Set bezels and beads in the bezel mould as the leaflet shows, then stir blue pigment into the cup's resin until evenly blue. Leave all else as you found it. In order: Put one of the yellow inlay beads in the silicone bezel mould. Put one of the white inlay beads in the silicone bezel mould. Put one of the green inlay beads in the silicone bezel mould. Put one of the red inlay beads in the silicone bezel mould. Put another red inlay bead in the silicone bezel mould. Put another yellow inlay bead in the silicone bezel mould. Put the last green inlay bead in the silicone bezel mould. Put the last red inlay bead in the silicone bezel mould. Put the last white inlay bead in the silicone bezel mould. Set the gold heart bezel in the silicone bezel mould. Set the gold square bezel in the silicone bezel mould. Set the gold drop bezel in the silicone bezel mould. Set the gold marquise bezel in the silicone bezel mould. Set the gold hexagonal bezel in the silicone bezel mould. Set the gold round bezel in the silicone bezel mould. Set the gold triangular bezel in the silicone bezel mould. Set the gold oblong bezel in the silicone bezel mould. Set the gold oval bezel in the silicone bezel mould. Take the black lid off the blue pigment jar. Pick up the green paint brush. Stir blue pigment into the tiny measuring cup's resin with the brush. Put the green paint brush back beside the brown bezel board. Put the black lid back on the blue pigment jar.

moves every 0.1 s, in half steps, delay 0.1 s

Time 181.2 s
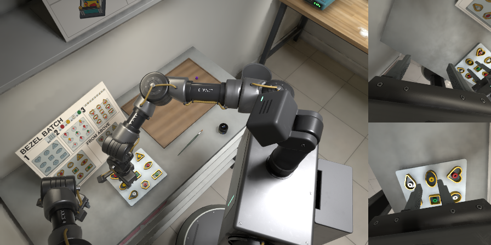C559 R454801358491599486425503566037e491703419 L424775314500600500552500585070e450680265

R562452503424490550500 L548534505500594500500e500498502
R554458504430492547500 L547534507500596500500e501494508
R536470502452496533500 L548538503500602500500e501498512
L548540499500602500500e500502514
R502494496493498505500 L546538499500602500500e499510508
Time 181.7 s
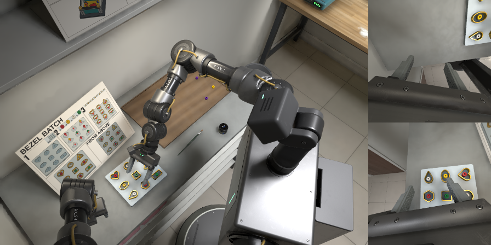C559 R466791360464572440419508558074e516716453 L435783316500600500598500521070e450679267

L546540501500600500500e498520504
R500502500 L548538503500600498500e498524504
L550538506500602500500e498534504
L548536505500600500500e498542502
L550538506500600500500e498542504
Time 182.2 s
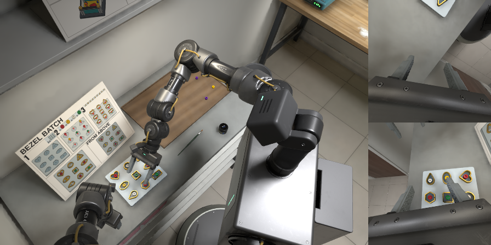C559 R466791359464571439418508557074e517716453 L447793317500600500580500440070e449686269

L546536503500596500500e497542506
L540534502500588500500e501536508
L528524503500560500500e501522506
L514510502500528500500e500510502
hold
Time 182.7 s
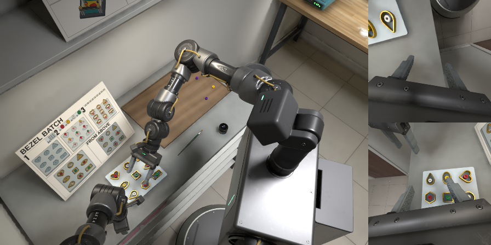C559 R466791359464571439418508557074e517716453 L456800318500600500525500403070e449693270

hold
hold
hold
hold
B499500495
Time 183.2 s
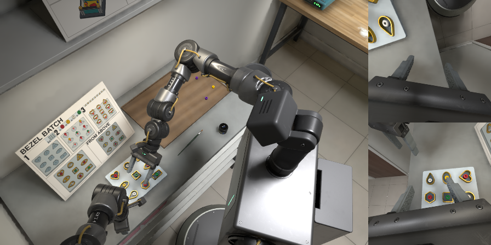C559 R466791359464571439418508557074e517717453 L456800318500600500524500403070e449693270

B498500485
B496500472
L502500504 B494500459
R504498504 B492500448
R504498504 L504498504500502500500 B491500439
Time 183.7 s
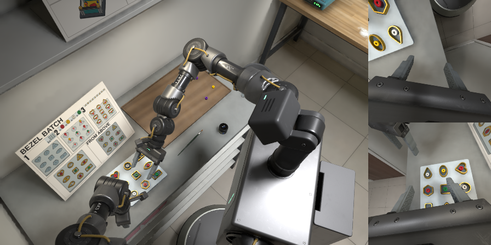C559 R472792368459571443424508565074e535717459 L458801329500600500515500401070e447694284

R504498502500502500500 B490501432
R502500500 B489501426
B488501423
B488501421
B488501422
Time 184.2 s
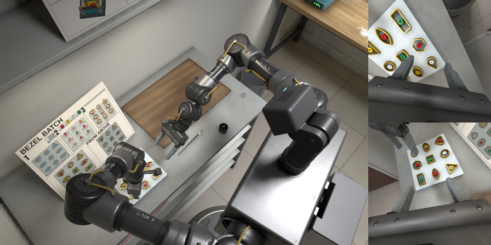C559 R494792393445571456444508583074e579717463 L470800358500600500488500401070e448694319

B489501425
B490501430
B491501436
B491501445
B493500456
